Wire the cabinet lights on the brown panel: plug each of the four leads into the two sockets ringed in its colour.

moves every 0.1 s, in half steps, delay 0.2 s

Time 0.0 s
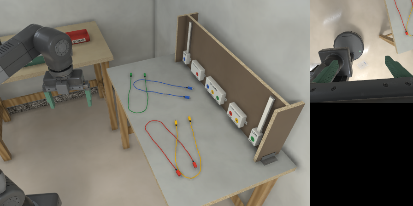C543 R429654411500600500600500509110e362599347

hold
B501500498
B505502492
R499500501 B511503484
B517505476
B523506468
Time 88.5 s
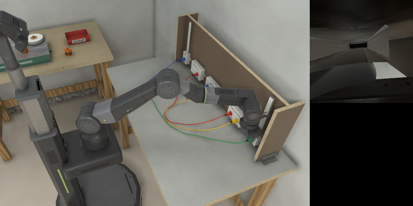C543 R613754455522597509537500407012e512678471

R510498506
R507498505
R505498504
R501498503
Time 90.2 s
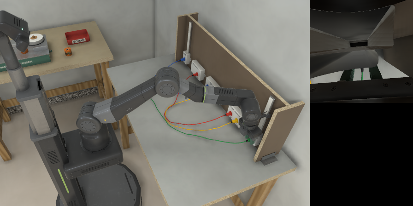C543 R613754455524597510537500407030e510675470

R436458533500484500500
R419468558500474500500
R408476576500468500500
R404482585499466502500
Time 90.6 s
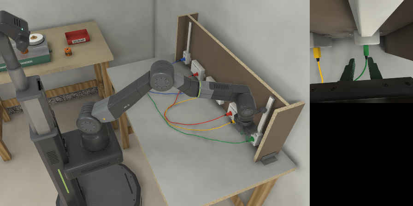C543 R602746459523597511545500411030e499661473

R405482588499464502500
R405484589500464500500
R403484589500464500500
R404486587499464502500
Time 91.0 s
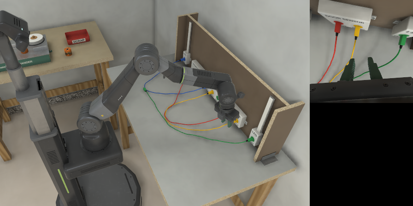C543 R581742477520597517567499425030e483647480

R405490588501464503500
R405494588501464503500
R405498588499464502500
R405500589500464500500
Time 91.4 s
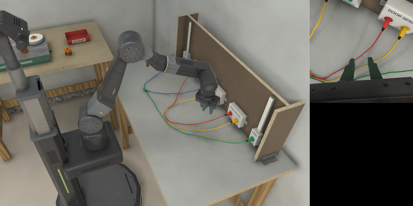C543 R560740497514597521584500446030e468639485

R404502587500464500500
R404506587499464502500
R405508588501464503500
R405510588502464501500
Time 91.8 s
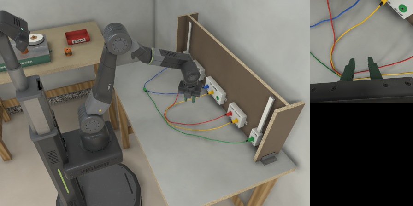C543 R539741516508597523596499471030e456634490

R406512586500464500500
R404514585500464500500
R406516586502464501500
R406518586501464503500
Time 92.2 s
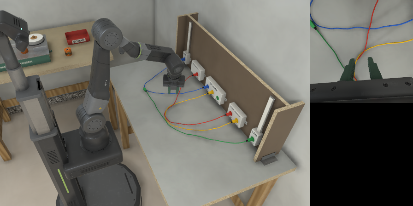C543 R518744535501597524600500499030e446632494

R406518586499464502500
R410518583500466500500
R416518577502470501500
R432516564502474501500
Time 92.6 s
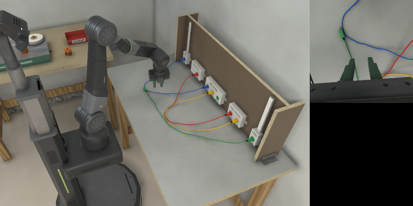C543 R497748554494597523597500526030e441632500

R451510547500480500500
R469506529500488500500
R487502510
hold
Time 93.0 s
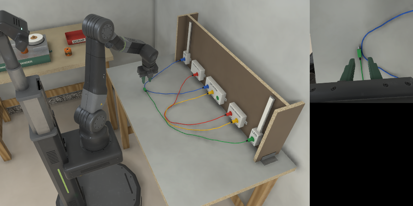C543 R484751565491597521591500542030e439632504

hold
hold
hold
R501500496
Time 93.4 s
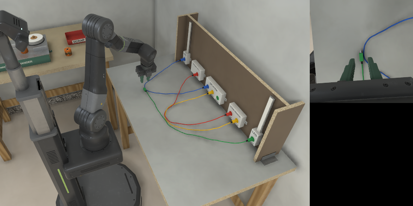C543 R483751567490597521590500544030e439633505

hold
hold
hold
R500522496502500501490
R498546495
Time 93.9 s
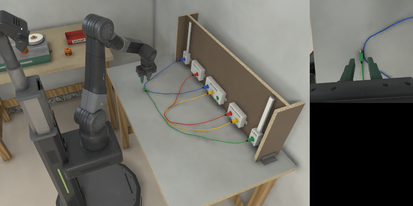C543 R483751566490597521590500544030e439633505

R499556497
R499554497
R497548497
R499536497500500500500
